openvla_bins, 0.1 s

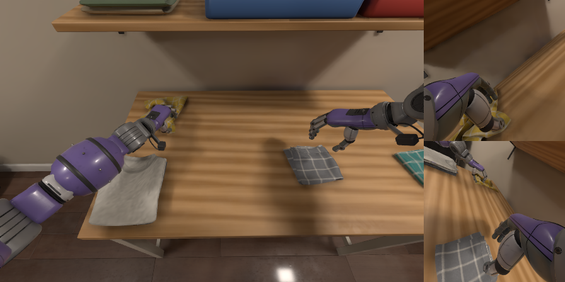R 342 1 528, -1 61 79, -71 -56 42, 54, tips 15 12 124, 21 82 125, 4 82 125, -12 82 121. L -157 -72 679, 14 17 98, -26 96 -13, 41, tips 15 -18 124, 21 -74 125, 4 -74 125, -12 -75 122. Base. Head 0 52. Camera 1316, 0 -62 -78

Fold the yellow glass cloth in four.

128 128 128 128 128 128 143 128 128 128 128 128 128 128 128 128 128 128 128 132 129 127 128 129 129 115 128 128 128 128 128 128 128 128 128 128 128 128 128 128 128 128 128
